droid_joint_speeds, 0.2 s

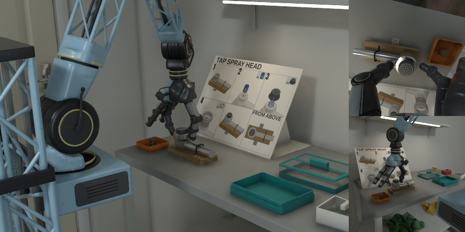R joints -4 23 25 123 -16 37 -62, 540 221 76, 1 0 -100, -20 98 0, 67, tips 0 -46 176, 30 125 157, 0 44 178, -30 124 157. Torso joints 469. Camera -428 -1311 628, 51 82 -27, 84 -54 -5

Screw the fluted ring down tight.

[0.38, 0.07, 0.45, 0.02, -0.30, 0.04, -1.56, 0.56, 0.000, 0.000, 0.000, 0.000, 0.000, 0.000, 0.000, 0.000, 0.000, 0.000, 0.000, 0.000, 0.000]
